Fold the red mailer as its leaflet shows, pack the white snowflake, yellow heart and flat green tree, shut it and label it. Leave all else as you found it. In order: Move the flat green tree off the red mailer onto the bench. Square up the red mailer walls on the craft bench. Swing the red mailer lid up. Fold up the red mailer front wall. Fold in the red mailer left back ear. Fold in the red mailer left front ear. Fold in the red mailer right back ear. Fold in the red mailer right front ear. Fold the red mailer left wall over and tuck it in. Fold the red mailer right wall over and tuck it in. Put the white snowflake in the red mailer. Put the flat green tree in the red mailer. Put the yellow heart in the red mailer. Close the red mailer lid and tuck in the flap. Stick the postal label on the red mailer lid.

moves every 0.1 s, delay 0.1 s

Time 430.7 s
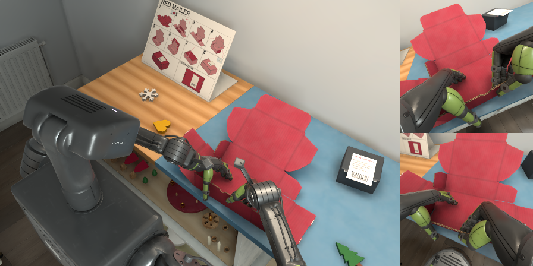C546 R527747419442580516560530574000t517526623i520538621m504543623r488545620l473549609e556716318 L514752431522593470433492427096t516513623i521394624m504393625r488393621l473399604e420710465

hold
Ri499493496m501492495
Rt502515497i499495497m501494497
Rt501506499i500498499m500498499 Lr498499500
Rt500499500i500501500m500502500r500501500l500501500 Lt498498500
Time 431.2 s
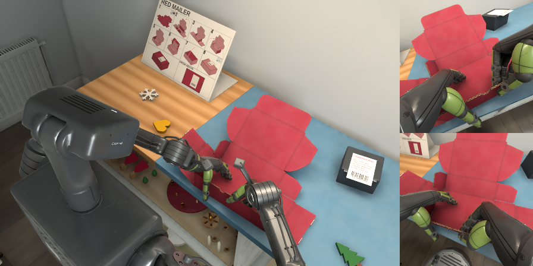C546 R527747419442580516560529574000t517526623i520538621m505542623r488545620l473549609e556716318 L514753431522593471433493426096t516513623i521394624m504393625r489393621l473399604e420710465

Rt500497499i501503501m499503499r500503500l500504500
Rt500496500m500503499 Lt498497500r497499501
Rt499485500i502527503m499524503r498524503l500526500 L499506500t499498501
Rt499477501i501543504m499533504r498537502l499530501
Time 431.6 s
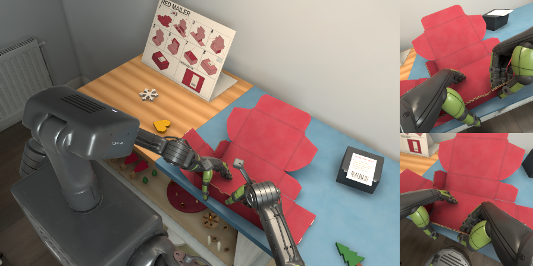C546 R527748419442580515560530574006t517522623i521541622m504545622r488548620l473553609e556716319 L515753431522593472433494426096t515512623i521394624m504393625r489394622l472399604e420710465

Rt499472501i502544504m500545503r499541501l499535499 Lr497498500
Ri499542500m501542500r501534501l498530494
Rt500487498i499527498r502521500l501517495
Rt500494498m500516499r501512499l502510495 Lt500496501
